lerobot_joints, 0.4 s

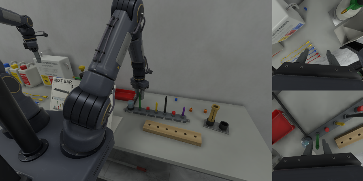R joints -7 43 -16 100 -15 37 35, 483 -239 132, 1 -1 -100, -47 -88 0, 32. L joints 21 17 -2 82 -18 74 -59, 439 442 337, 0 -1 -100, -64 -77 1, 63. Torso joints 568. Base. Camera -203 -443 613, 81 27 -52, 30 -95 -3
{"right_j1.pos": -6.9, "right_j2.pos": 42.7, "right_j3.pos": -16.3, "right_j4.pos": 99.6, "right_j5.pos": -15.4, "right_j6.pos": 37.3, "right_j7.pos": 35.3, "right_grip.pos": 29, "left_j1.pos": 21.3, "left_j2.pos": 17.3, "left_j3.pos": -1.9, "left_j4.pos": 81.9, "left_j5.pos": -18.3, "left_j6.pos": 73.7, "left_j7.pos": -58.7, "left_grip.pos": 57, "t1.pos": 568.0, "forward.pos": 0.0, "left.pos": 0.0, "turn_left.pos": 0.0}

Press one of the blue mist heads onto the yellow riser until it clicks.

{"right_j1.pos": -7.5, "right_j2.pos": 33.3, "right_j3.pos": -16.6, "right_j4.pos": 99.1, "right_j5.pos": -15.4, "right_j6.pos": 46.6, "right_j7.pos": 32.2, "right_grip.pos": 29, "left_j1.pos": 19.7, "left_j2.pos": 20.1, "left_j3.pos": -2.6, "left_j4.pos": 78.6, "left_j5.pos": -15.0, "left_j6.pos": 71.3, "left_j7.pos": -46.7, "left_grip.pos": 35, "t1.pos": 568.0, "forward.pos": -0.1, "left.pos": -0.1, "turn_left.pos": 0.0}
